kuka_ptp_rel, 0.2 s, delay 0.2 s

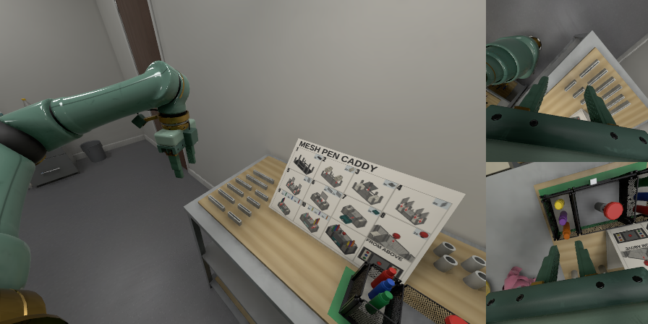R joints 129 83 -114 126 135 -115 101, 359 -375 211, 1 0 -100, 35 94 0, 27. L joints 112 65 -87 109 149 -131 14, 431 332 279, 0 0 -100, 98 18 0, 60. Torso joints 331. Base. Camera 150 35 546, 76 33 -56, 39 -92 0

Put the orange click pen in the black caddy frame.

R: PTP_REL {A1 4.39, A2 -1.74, A3 0.09, A4 -2.27, A5 6.69, A6 -5.06, A7 3.02}
R: GRIP(60.2)
L: PTP_REL {A1 0.17, A2 0.01, A3 -0.02, A4 -0.10, A5 0.16, A6 -0.17, A7 0.01}
SET_torso({t1 -1.1})
